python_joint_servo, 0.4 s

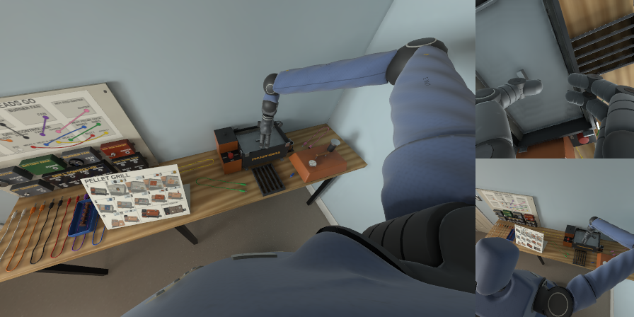R joints 94 47 -115 99 -69 -1 -17, 754 -348 140, -1 0 -100, -93 37 1, 37, tips 0 -31 159, 15 29 160, -15 29 160. Torso joints 873. Base. Head -14 52. Camera 131 -27 852, 60 -15 -79, -25 -97 0
arm.servo_j([1.644, 0.828, -2.005, 1.729, -1.197, -0.011, -0.305])
arm.gripper.move(0.037)
arm.move_thumb(0.000, -0.031, 0.159)
arm.move_index(0.015, 0.029, 0.160)
arm.move_middle(-0.015, 0.029, 0.160)
torso.move(0.873)
base.move(0.000, 0.000, 0.000)
head.move(-0.251, 0.901)

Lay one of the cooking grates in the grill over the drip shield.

arm.servo_j([1.631, 0.911, -1.977, 1.901, -1.225, -0.073, 0.252])
arm.move_thumb(0.000, -0.031, 0.158)
arm.move_middle(-0.015, 0.030, 0.160)
